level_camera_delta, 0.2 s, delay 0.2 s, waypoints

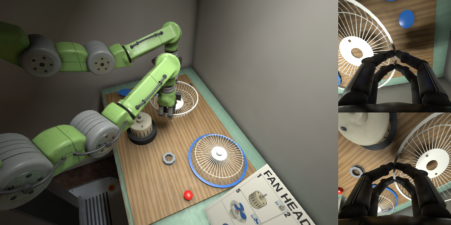R -9 604 503, 0 100 2, 25 -2 97, 0, tips 19 -7 146, 18 7 146, -18 7 146, -18 -7 146. L 7 605 721, 0 100 -1, -10 1 99, 0, tips 19 7 146, 18 -6 145, -18 -6 145, -18 7 146. Base. Camera 1505, -1 76 64, 100 1 0

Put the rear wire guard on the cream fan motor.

R499490499498500500501t499531479i500458466m500458467r500542467 L499490500501500500500t500470479i500541467m500541466r500458467 B500500500
